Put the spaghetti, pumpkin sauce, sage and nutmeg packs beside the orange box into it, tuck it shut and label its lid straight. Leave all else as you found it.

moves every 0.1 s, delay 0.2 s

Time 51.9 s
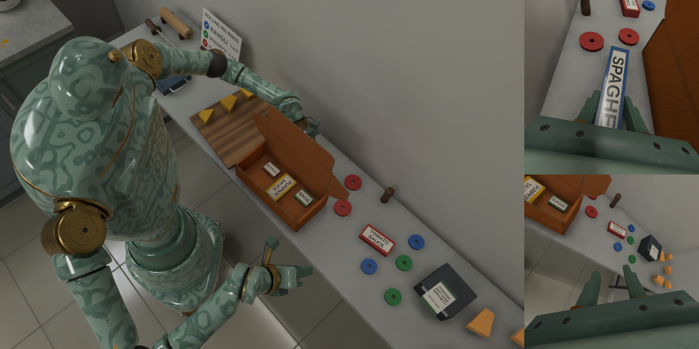C561 R521749317564571530577440480040e429724260 L542794430540571442418499442040e455737489

L473462534
L472463536
L471464536
L471464536
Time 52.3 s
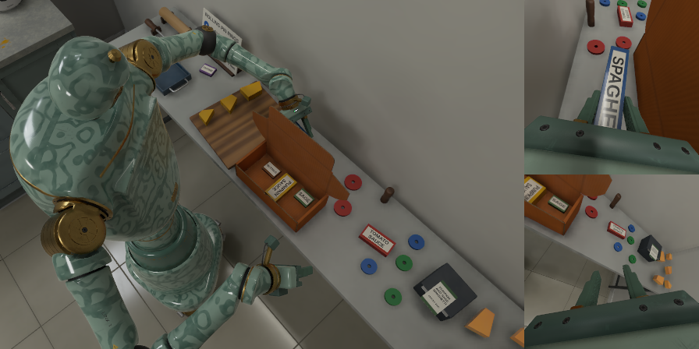C561 R521748317564571530577439480040e429724260 L532777441541571442419500442040e446725504

L471464536
L472464536
L472464535
L472463535
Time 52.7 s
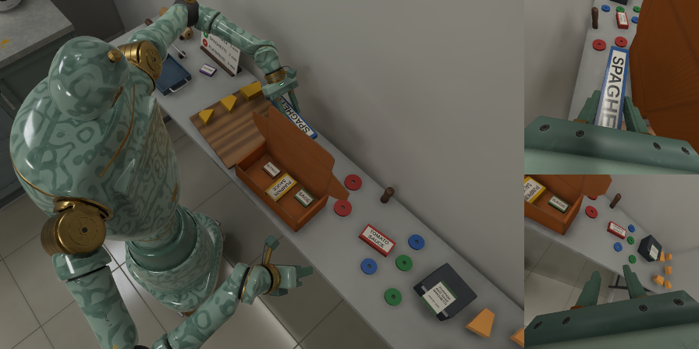C561 R521748317564571530577439480040e429724260 L520762457541571442418500442040e434705516

L472463536500500499500
L472463537
L473464536
L477471530
